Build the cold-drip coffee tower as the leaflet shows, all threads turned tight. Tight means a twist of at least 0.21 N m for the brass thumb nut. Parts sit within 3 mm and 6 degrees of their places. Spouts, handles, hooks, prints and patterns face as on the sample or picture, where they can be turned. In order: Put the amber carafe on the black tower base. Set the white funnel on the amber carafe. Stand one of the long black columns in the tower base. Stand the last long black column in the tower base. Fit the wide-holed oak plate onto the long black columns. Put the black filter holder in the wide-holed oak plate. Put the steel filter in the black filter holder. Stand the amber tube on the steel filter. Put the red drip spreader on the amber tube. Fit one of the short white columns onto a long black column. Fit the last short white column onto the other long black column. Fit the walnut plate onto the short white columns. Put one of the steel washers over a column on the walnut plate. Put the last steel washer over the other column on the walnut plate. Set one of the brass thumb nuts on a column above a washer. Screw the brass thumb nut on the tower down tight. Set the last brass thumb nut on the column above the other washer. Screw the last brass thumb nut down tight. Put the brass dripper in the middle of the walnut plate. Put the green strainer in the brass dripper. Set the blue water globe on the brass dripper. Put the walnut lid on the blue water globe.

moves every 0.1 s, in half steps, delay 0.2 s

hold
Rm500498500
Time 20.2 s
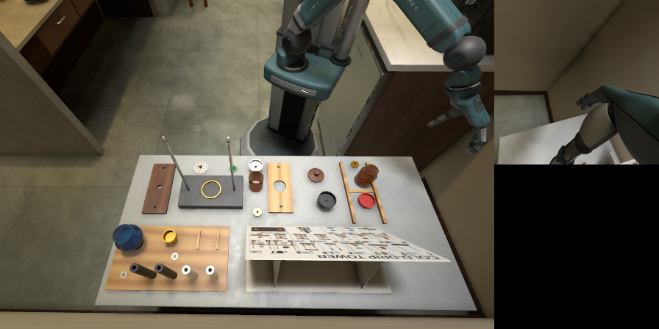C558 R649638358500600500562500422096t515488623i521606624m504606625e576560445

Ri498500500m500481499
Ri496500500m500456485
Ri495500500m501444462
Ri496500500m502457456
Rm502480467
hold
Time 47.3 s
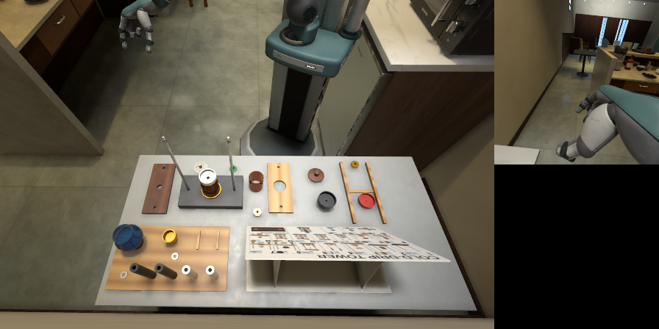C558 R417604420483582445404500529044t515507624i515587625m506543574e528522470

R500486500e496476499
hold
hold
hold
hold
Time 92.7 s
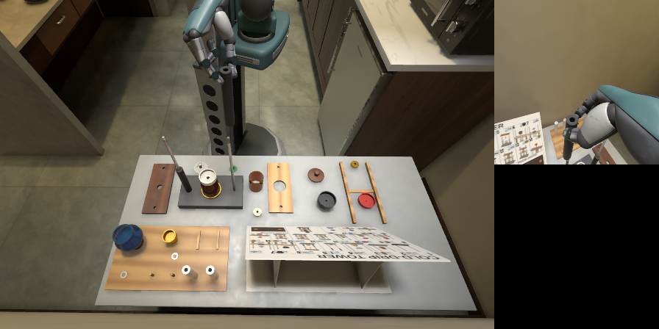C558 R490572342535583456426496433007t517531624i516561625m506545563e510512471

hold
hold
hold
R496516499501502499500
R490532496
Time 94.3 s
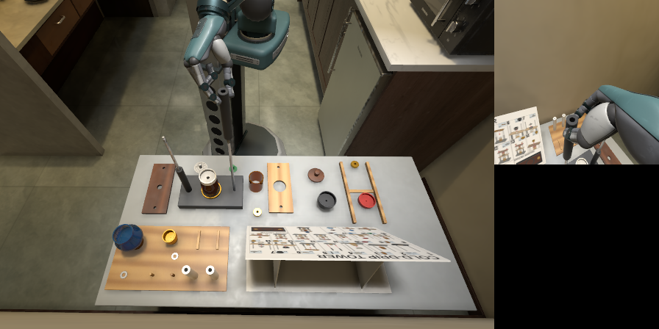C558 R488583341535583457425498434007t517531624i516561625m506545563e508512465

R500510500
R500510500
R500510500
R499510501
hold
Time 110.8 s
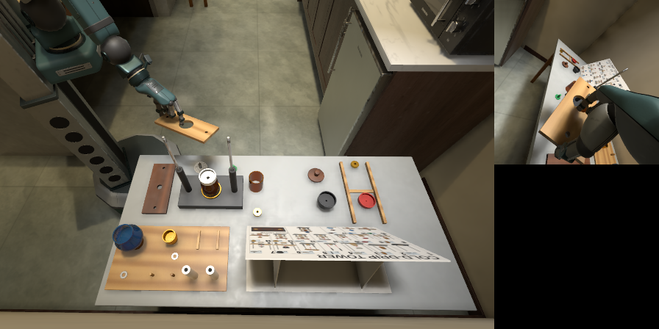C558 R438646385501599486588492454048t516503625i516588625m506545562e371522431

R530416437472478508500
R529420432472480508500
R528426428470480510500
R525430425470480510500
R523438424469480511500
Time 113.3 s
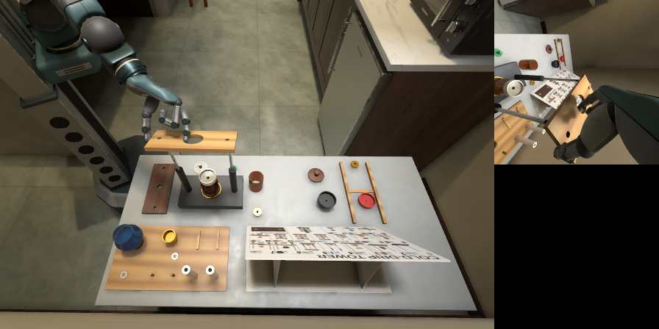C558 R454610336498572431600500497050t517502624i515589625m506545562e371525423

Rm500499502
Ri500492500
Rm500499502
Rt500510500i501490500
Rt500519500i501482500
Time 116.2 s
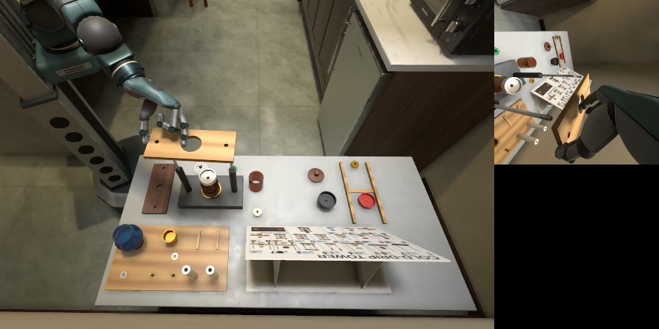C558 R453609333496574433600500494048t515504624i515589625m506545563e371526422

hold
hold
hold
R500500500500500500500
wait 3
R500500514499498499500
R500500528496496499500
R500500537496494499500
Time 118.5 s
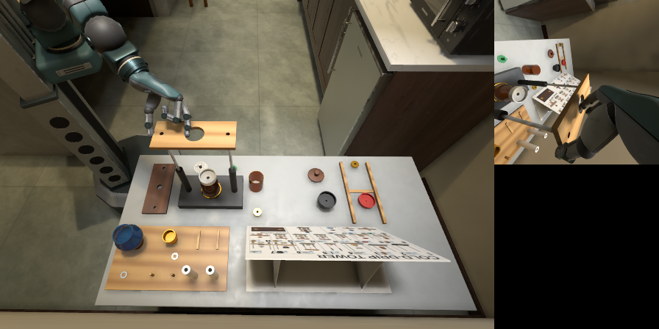C558 R453612341500572431600499499048t515504624i515589625m506545563e370524426

R500508500
R500508500
R501506501
hold
hold
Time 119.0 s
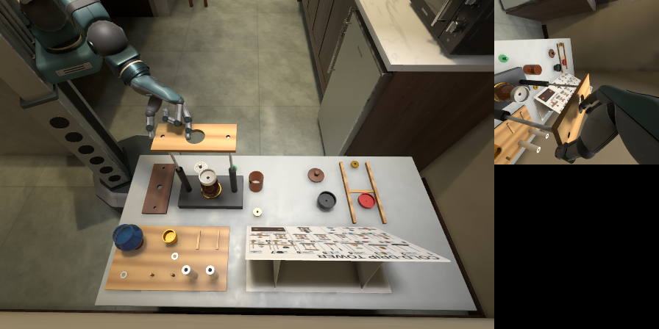C558 R453614341500572431600499499048t515504624i515589625m506545563e371525425

R500500500
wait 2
R499508501
R499516501
R500520500
R500518500
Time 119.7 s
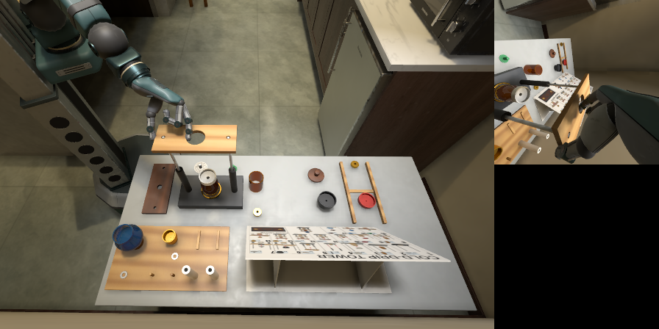C558 R453616341500572431600499499048t515504624i515589625m506545563e371525424

R500514500
R499512501
hold
hold
hold
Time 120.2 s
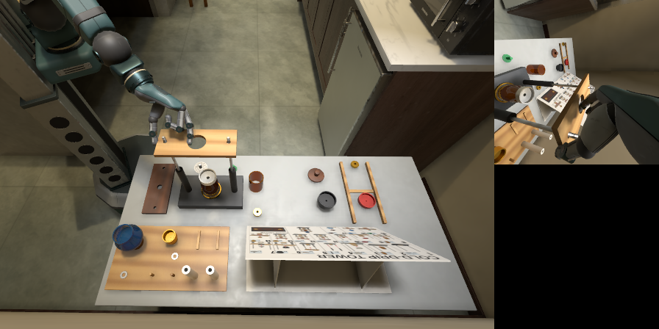C558 R453619341500572431600499499048t515504624i515589625m506545563e372526423

R501522501
R501544501
R500562500
R500566500
R500568500
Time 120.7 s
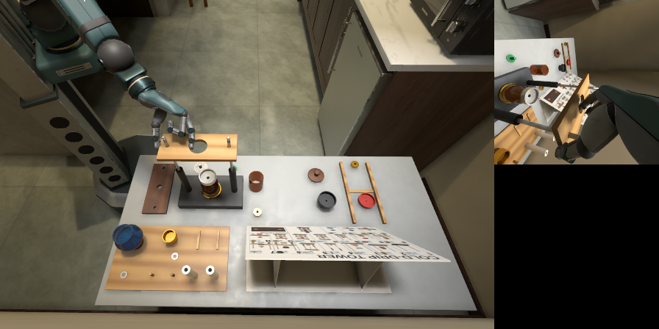C558 R453625341500572431600499499048t515504624i515589625m506545563e374528421

R501568501
R501570501
R501566501
R500552500
R499536501
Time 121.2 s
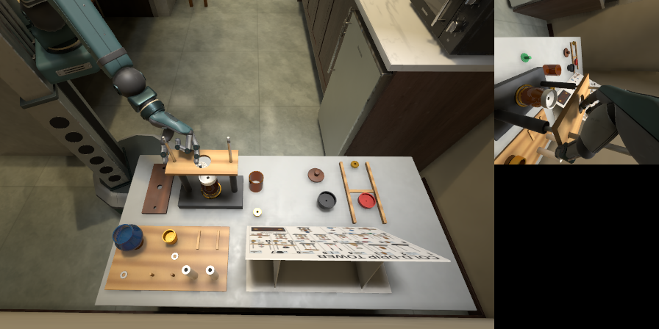C558 R453645341500572431600499499048t515504624i515589625m506545563e383538414

R499522501
R501516501
hold
hold
R499502501500500500500
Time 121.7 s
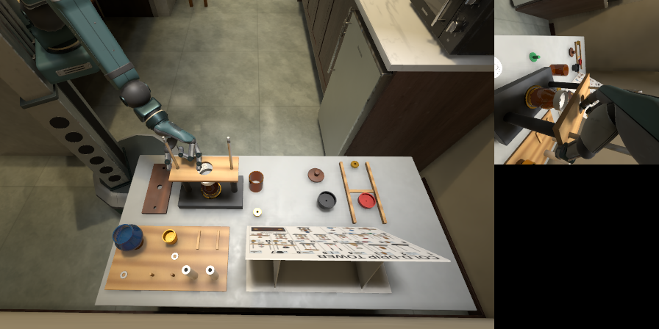C558 R453651341500572431600499499048t515504624i515589625m506545563e385541412

hold
R500502500t501522499i502478499
Rt501507500i501492500
Rt500499500i500501500
Rt500497500i500503500
Rt500495500i500505500
Rt501492500i500510500m500499505
Rt501494500i500508500m500499506
Rt501497500i501504500m500500506
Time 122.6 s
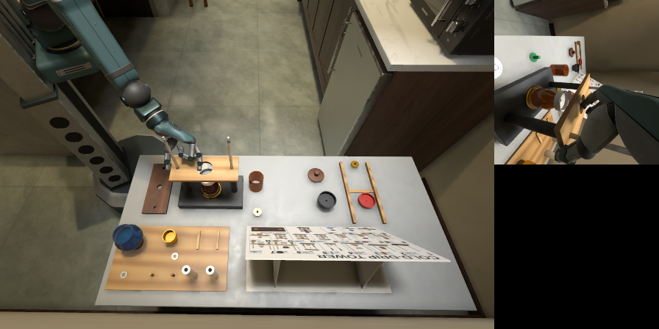C558 R453652341500572431600499499054t514500624i515592625m506545563e385541411

Ri501499500m500500506
Rm500500505
Rt500501500m500499504
hold
Rm500500501
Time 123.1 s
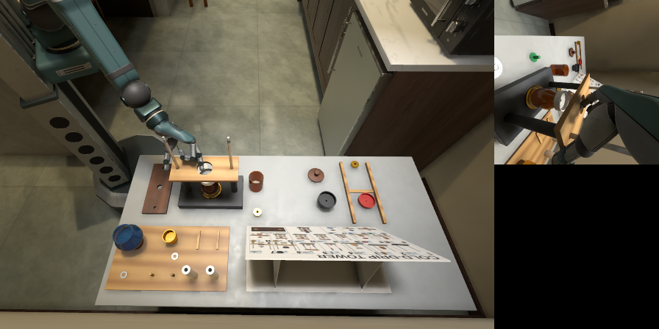C558 R453652341500572431600499499062t515494624i515598625m506544572e385541411

R500498503m500500501
R500484514500498500500
R500470528500496500500
R500464537501496499500
R502466542504498499500
R511468557514502494500
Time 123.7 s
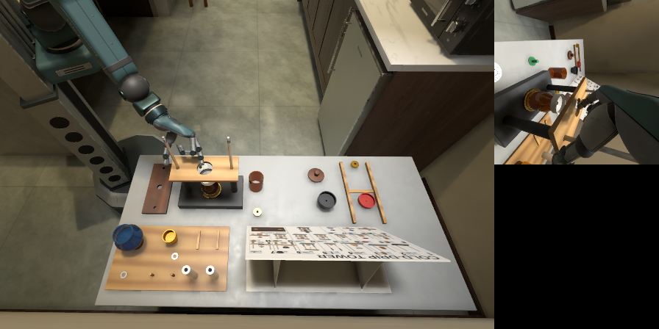C558 R453648345501572431600499501061t515495624i515598625m506543574e384539414

R522470574524504493500
R530478588531506492500
R537490595534508492500
R543504598533508493500
R548516595531508495500
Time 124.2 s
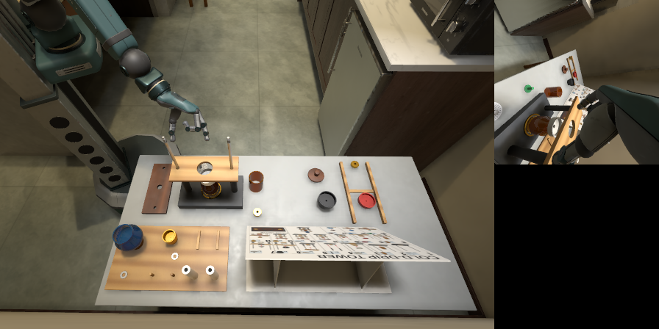C558 R458641363504583445600494497061t515495624i515598625m506543574e380531423

R553528591530508496500
R554538587528508497500
R556546583528508497500
R557550581527508499500
R557552578528512500500
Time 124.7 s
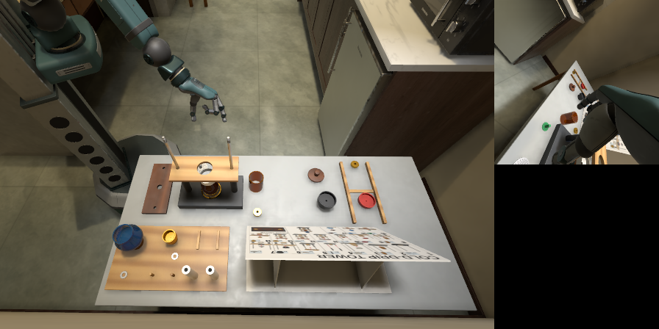C558 R470648387504595469599492488061t515495624i515598625m506543574e386532430

R556552574530516499500
R553550568528518500500
R549546564527516502500
R540538553518510502500
R531528540510504502500
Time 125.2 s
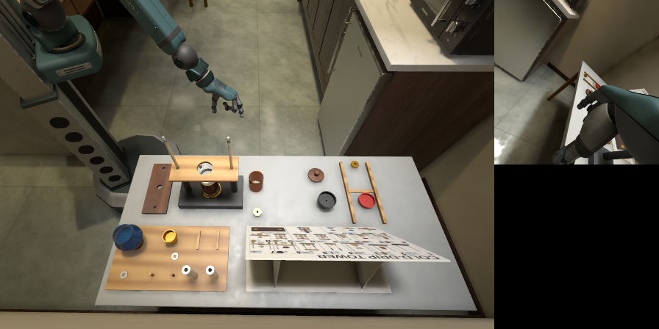C558 R484661406501600493596497474061t515495624i515598625m506543574e399542433

R517514523
hold
hold
hold
hold
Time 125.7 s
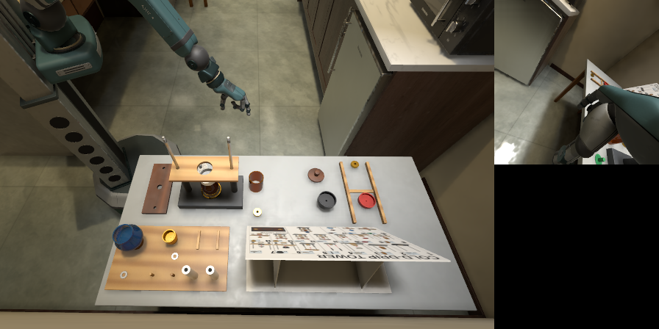C558 R489666414500600500596500471061t515495624i515598625m506543574e404548435

hold
B504500497
B511500492
B519500487
R501502501500500500500 B526500481
B534499476
B541499471
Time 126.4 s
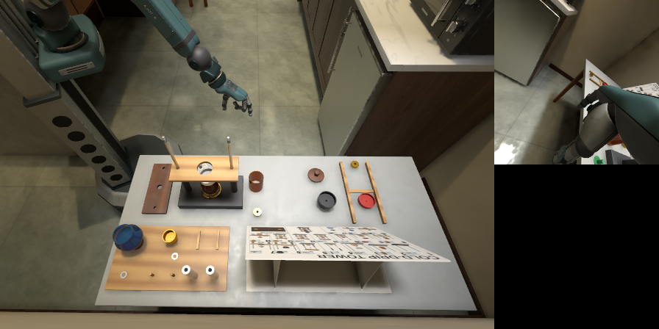C558 R492666412500600500595500469061t515495624i515598625m506543574e408548436

R501502499 B548499468
R501502499 B554498464
B559498459
B564497457
B568497455
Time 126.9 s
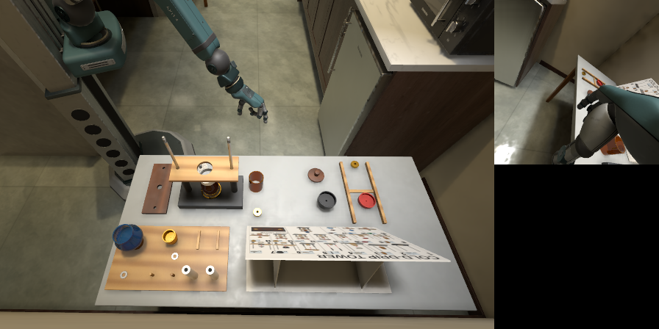C558 R507666403500600500591500459061t515495624i515598625m506543574e426548435

B571497453
B572497453
B574496450
B575496449
R500500497 B575496451
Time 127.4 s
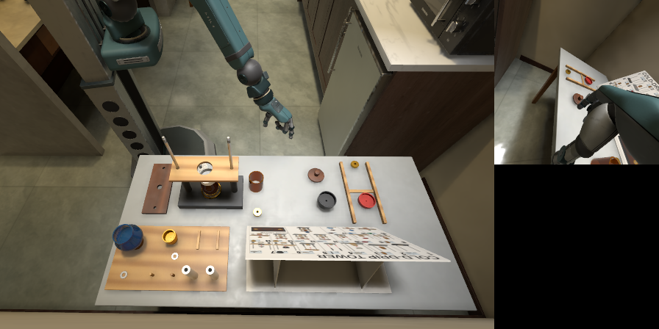C558 R530666386500600500583500445061t515495624i515598625m506543574e455548431

B574497453
B571497453
B568497454
B565497456
B561497460
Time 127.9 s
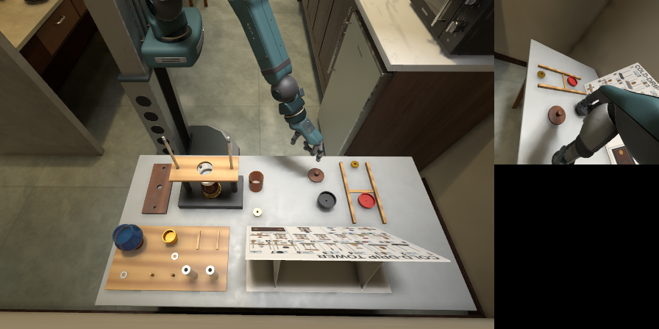C558 R552666364500600500572500431061t515495624i515598625m506543574e486548422

B555498464
R499500501 B549498468
B543498472
B536498476
B529499482
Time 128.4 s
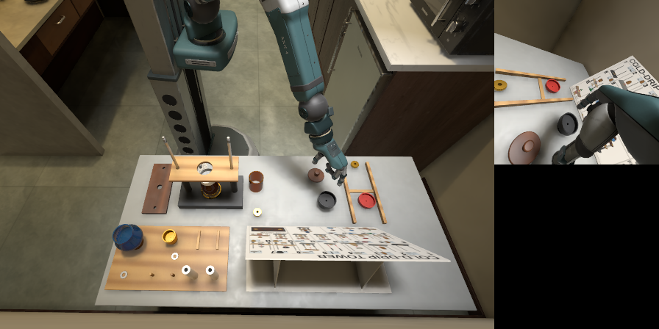C558 R565666343500600500561500421061t515495624i515598625m506543574e509548410

R501498501 B521499488
B513499492
B506499496
hold
hold
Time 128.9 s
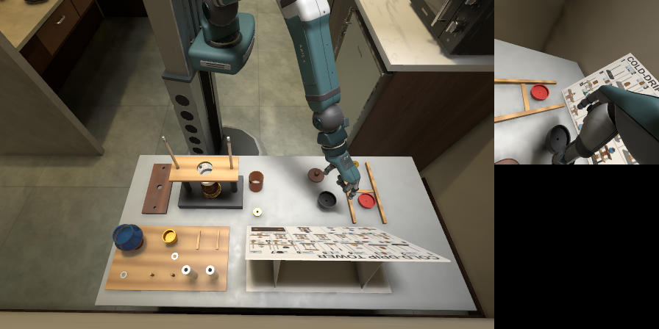C558 R571666333500600500556500417061t515495624i515598625m506543574e519548404

hold
hold
hold
hold
hold
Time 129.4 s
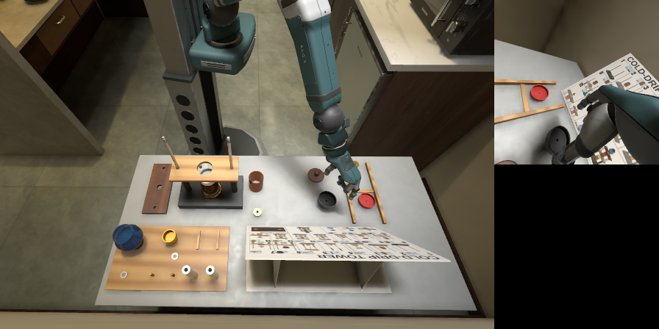C558 R571666333500600500556500417061t515495624i515598625m506543574e519548404

hold
R493522493500502500500t500506500i500494500 B500500500
R486546486
R483556483500504500500t500506500i500495500
R485550484t500504500i500497500
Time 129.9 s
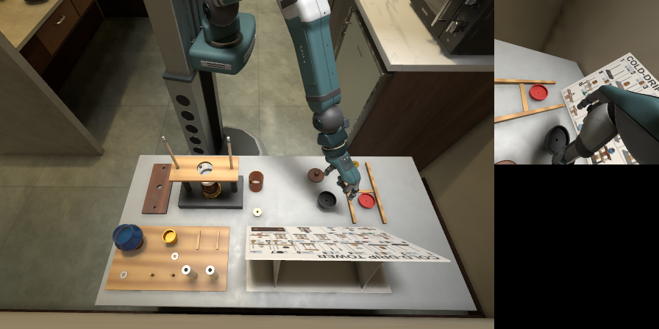C558 R571667333500600500556500417059t515496624i515597625m506543574e519549403

R489530491t500512501i500489501m500500498
Rt500506501i500495501m500500499
R499500499t500499500i499500500m500500501
Rt500495499i500504499m500500501
hold
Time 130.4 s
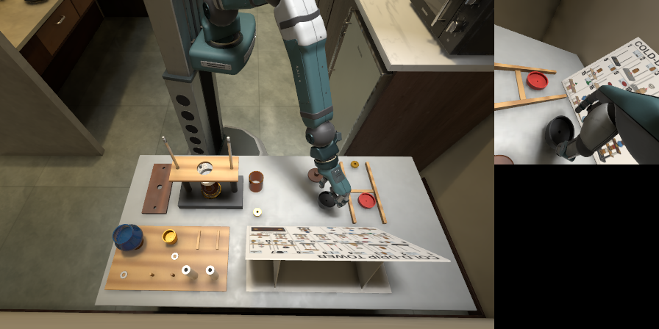C558 R568677330500600500554500416041t515508625i515585626m506544573e520556398

hold
hold
hold
R500512500
R500524500
R500532500
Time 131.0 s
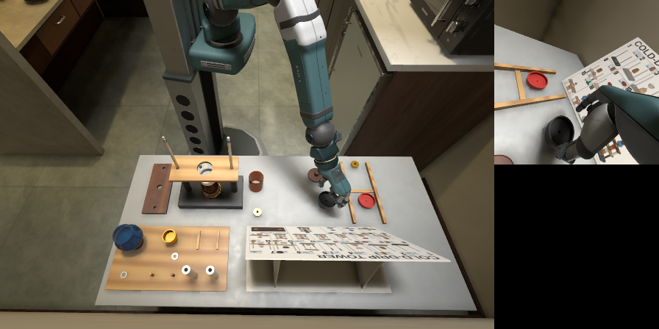C558 R568677329500600500554500416048t515504624i515589625m506544574e520556398

R500534500
R499532501
R500526500
R500516500
hold
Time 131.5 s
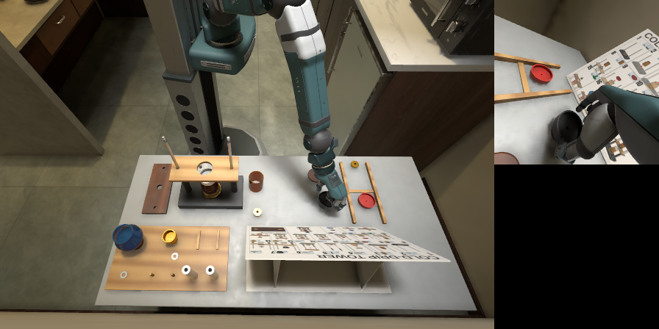C558 R568686330500600500554500416048t515503624i515589625m506544574e521561396

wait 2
Rt500507500i500494500
hold
Rt500507500i500494500
Rt500506500i500494500
Ri500494500
